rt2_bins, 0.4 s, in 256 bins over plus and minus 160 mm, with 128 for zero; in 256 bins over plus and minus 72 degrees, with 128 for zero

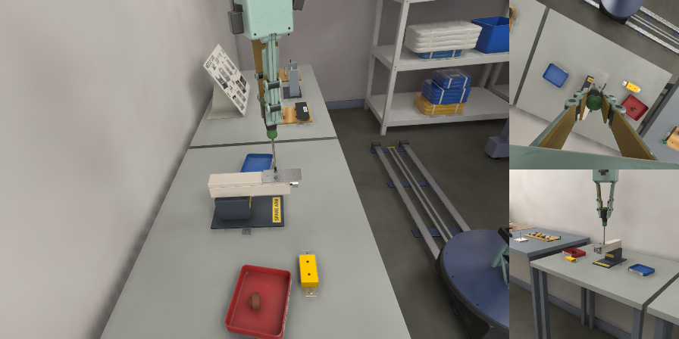R 909 116 305, 0 0 -100, -32 95 0, 30. Camera 882 706 570, 11 -80 -58, -99 -6 -11

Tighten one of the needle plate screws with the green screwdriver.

0 128 128 134 128 128 137 223
